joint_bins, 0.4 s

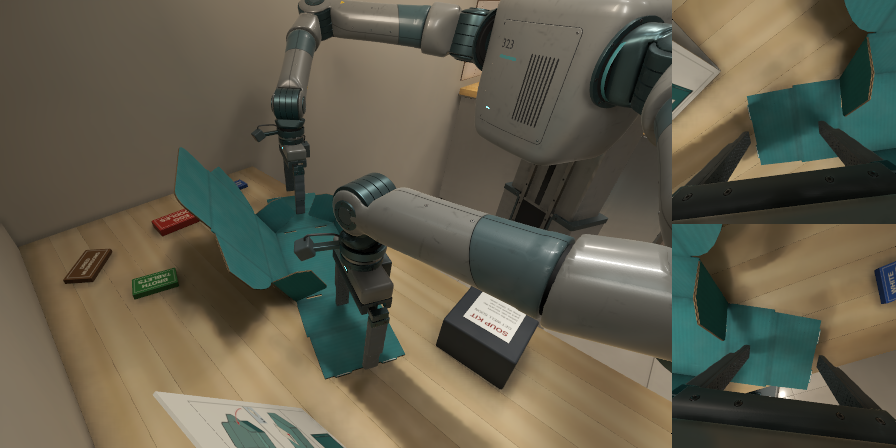R joints 97 44 -124 110 -94 60 -114, 553 -258 912, 0 2 -100, -2 -100 -2, 124. L joints 75 44 -91 109 -104 82 -114, 558 214 913, -1 -2 -100, -1 -100 2, 126. Torso joints 796. Base. Camera 727 563 1405, -28 -77 -57, -94 33 2

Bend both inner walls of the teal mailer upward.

127 124 124 126 125 124 131 218 126 124 126 125 125 128 130 218 124 128 128 128
